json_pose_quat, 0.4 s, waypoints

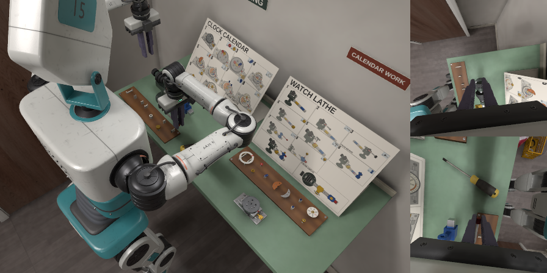R 378 29 69, 0 0 -100, -99 10 0, 14. L 482 319 198, 0 0 -100, 99 -11 0, 20. Base. Camera -119 -585 1003, 44 42 -79, 70 -72 1
{"right": {"position": [0.378, 0.029, 0.069], "rotation": [0.001, -0.669, 0.743, 0.000], "gripper": 0.014}, "left": {"position": [0.482, 0.319, 0.198], "rotation": [0.001, 0.744, 0.668, 0.000], "gripper": 0.020}, "base": [0.000, 0.000, 0.000]}

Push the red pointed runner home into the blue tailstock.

{"right": {"position": [0.445, -0.040, 0.125], "rotation": [0.001, -0.669, 0.744, -0.002], "gripper": 0.000}}
